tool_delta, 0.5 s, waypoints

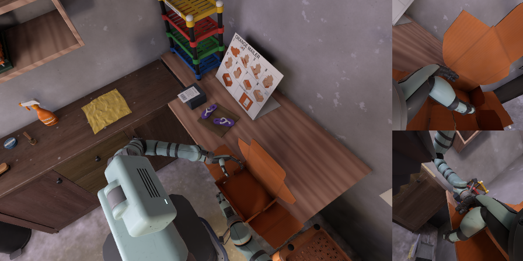R -17 1077 294, -19 83 52, -29 -55 78, 55, tips 13 6 104, 17 73 105, 4 73 105. L 52 1019 422, 54 5 -84, -82 -20 -54, 70, tips 13 2 105, 18 -81 105, 3 -81 105. Base. Camera 1941, -10 84 54, 99 12 0

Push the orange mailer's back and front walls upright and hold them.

R479508496500500500501t500500500m500501500 L487502501501509531500t500500500i500500500m498500500 B500500500
